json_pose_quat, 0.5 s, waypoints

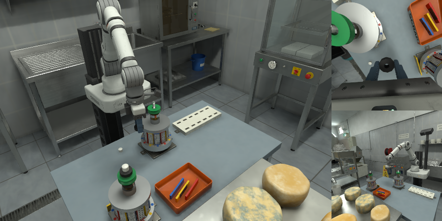R 595 -179 204, -1 0 -100, 93 -36 -1, 38. Base. Camera 1273 -574 777, -66 52 -54, 64 77 -4
{"arm": {"position": [0.595, -0.179, 0.204], "rotation": [0.003, -0.825, -0.564, 0.001], "gripper": 0.038}, "base": [0.000, 0.000, 0.000]}

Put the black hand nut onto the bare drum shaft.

{"arm": {"position": [0.567, -0.110, 0.276], "rotation": [0.004, -0.553, -0.833, 0.001], "gripper": 0.000}, "base": [-0.001, 0.000, 0.000]}
